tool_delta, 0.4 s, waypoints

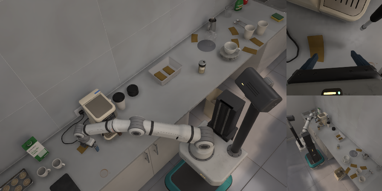R -522 1477 697, 0 100 0, 90 0 -44, 110. Base. Camera 1534, -8 80 60, 99 11 0

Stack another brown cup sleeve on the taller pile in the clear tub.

R504503539500500500500 B500500500
